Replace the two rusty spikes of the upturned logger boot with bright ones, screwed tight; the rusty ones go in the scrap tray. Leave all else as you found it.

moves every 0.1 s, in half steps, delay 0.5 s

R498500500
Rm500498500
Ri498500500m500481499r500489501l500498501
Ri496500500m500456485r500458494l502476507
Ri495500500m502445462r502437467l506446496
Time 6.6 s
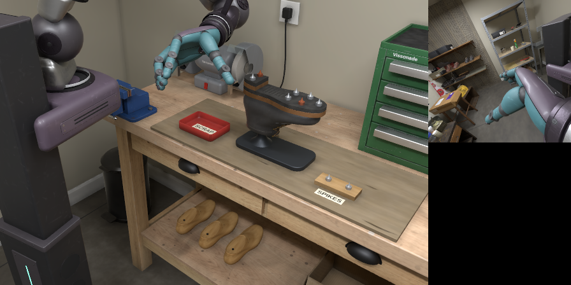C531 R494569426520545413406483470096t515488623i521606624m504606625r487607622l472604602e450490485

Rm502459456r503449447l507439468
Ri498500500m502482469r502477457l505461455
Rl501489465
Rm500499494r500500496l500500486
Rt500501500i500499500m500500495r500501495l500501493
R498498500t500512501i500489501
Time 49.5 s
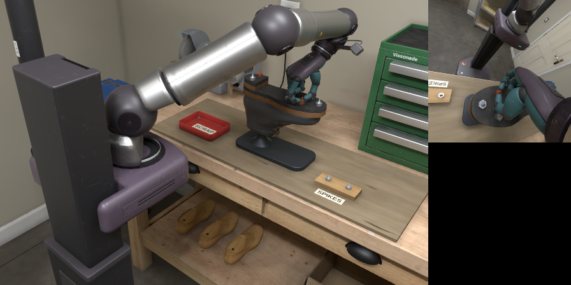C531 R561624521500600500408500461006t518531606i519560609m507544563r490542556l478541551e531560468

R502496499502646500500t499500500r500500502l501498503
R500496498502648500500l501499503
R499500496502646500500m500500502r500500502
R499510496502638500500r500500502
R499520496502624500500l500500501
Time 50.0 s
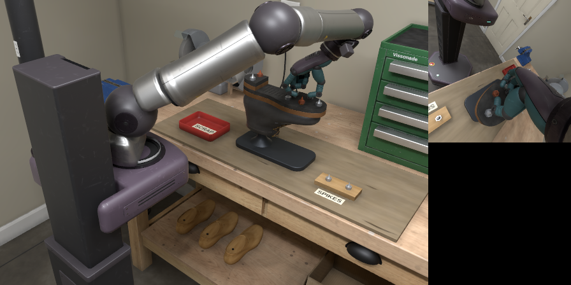C531 R562622521501600500407501536015t518526607i518568608m507544571r490540561l478540555e528554454

R499524496500600500500r500500502
R499522496500576500500l500501501
R499514496500546498500
hold
hold
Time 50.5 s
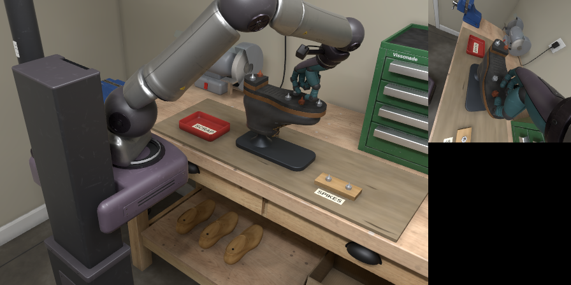C531 R562624521499600500482500598014t517526607i517568608m507543574r491540565l479538559e511538442

hold
hold
R496498499500500500500
hold
Rt501505500i501495500
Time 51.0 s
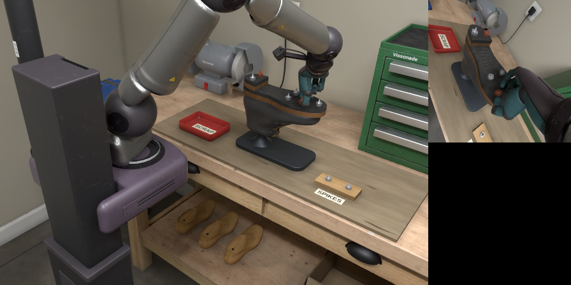C531 R563626520500600500508500600015t517526607i517568608m507543575r491540566l479539559e504533443

R498500500
Ri500495500
Rt500502500i500495500
R499500498i501495500
Rt500502500i501495500
Rt500503500i500499500
Rt500499499i500499499
R496500499500478500500t500502498i500496498m500500499r500500499l500500499
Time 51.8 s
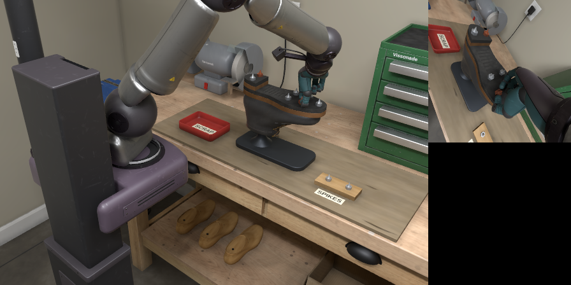C531 R562626520500600500508500600007t518531607i518562608m507543574r491540566l479539559e504533443

R496500501500440500500t500505497i501492496m500500497r500500497l500500497
R498498501500402500500t501508497i502491496
R498498501502378500500m500500497r500500497l501500497
R496500501502370500500t501508496i502491495m500500497r499500497l501501498
R496500501502368500500m500500497l501501498
